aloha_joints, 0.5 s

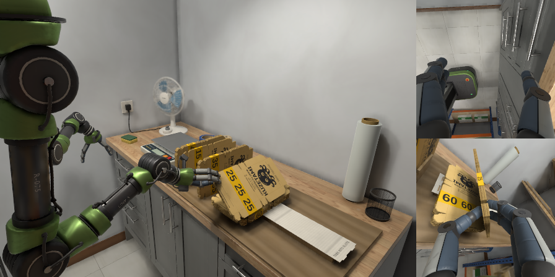R joints -7 -17 127 -3 -62 58, 543 -247 1083, 86 -47 -22, -15 -62 77, 4, tips 0 -12 144, 12 10 146, -12 10 146. L joints 53 15 87 37 -82 115, 439 591 927, 3 2 -100, 98 -22 2, 126, tips 0 75 145, 12 -74 147, -12 -74 147. Torso joints 730. Base. Camera -21 -794 1538, 65 67 -36, 72 -69 0
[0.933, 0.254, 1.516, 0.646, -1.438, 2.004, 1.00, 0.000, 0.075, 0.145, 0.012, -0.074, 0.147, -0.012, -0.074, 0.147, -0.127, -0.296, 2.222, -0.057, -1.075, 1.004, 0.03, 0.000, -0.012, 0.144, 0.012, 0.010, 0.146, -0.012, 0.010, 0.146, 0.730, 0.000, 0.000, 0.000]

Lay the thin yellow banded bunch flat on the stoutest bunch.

[0.933, 0.254, 1.516, 0.646, -1.437, 2.004, 1.00, 0.000, 0.075, 0.145, 0.012, -0.074, 0.147, -0.012, -0.074, 0.147, -0.335, -0.268, 1.999, -0.495, -1.060, 1.100, 0.00, 0.000, 0.011, 0.132, 0.012, -0.008, 0.138, -0.012, -0.009, 0.137, 0.730, 0.000, 0.000, 0.000]
